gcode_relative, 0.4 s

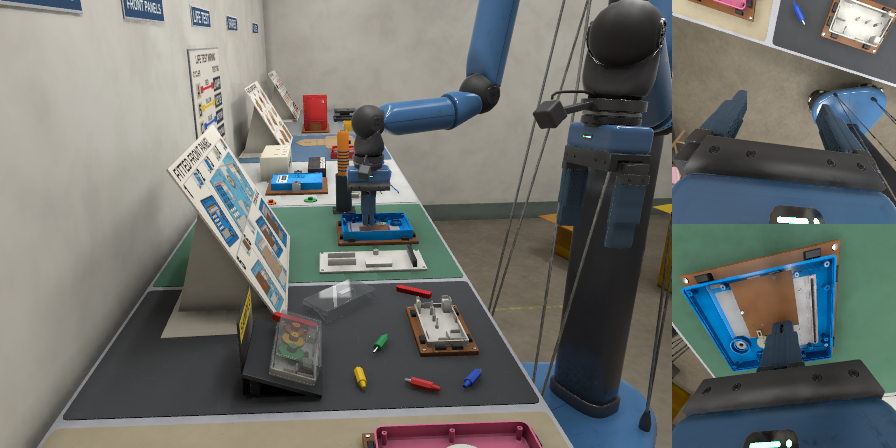R 456 -204 834, 0 0 -100, 90 -43 0, 3. L 493 404 1006, 11 5 -99, -34 -94 -8, 94. Base. Camera 1050 813 1227, -42 -85 -32, -89 45 -2

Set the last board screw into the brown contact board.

T1 G91 G1 X-0.1 Y0.0 Z-1.8 A0.0 B0.0 C0.0 S17.7
